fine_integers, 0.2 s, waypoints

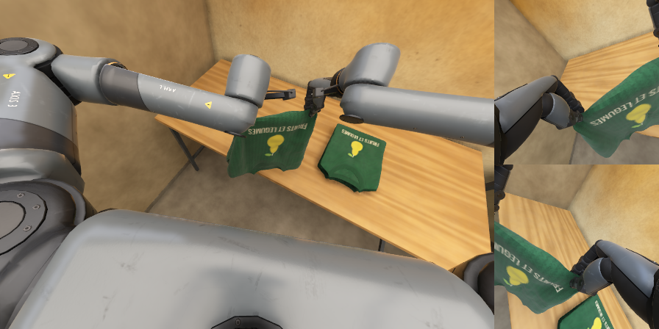R 543 -126 406, -1 -1 -100, 95 31 -1, 2, tips 14 35 124, 24 53 126, 6 55 126, -12 46 120. L 483 69 407, 0 0 -100, -95 -32 0, 0, tips 14 -39 123, 24 -50 125, 6 -52 125, -13 -47 121. Base. Head 9 62. Camera 113 11 793, 46 7 -88, 16 -99 0
54310,-12610,40617,-18396,-25439,139,202,1416,3549,12360,2398,5300,12569,560,5502,12556,-1250,4609,12007,48333,6904,40701,25510,-18303,-62,0,1389,-3890,12342,2372,-5002,12479,560,-5249,12534,-1259,-4730,12059,0,0,0,1562,10827

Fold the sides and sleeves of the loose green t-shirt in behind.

54330,-12779,40615,-18381,-25428,120,0,2314,7584,10156,2198,2502,11168,560,4185,11832,-1186,4262,11820,48462,6793,40726,25527,-18303,-90,0,2240,-7775,10136,2176,-2491,11141,560,-3913,11768,-1211,-4727,12059,-360,-4,258,1564,10770
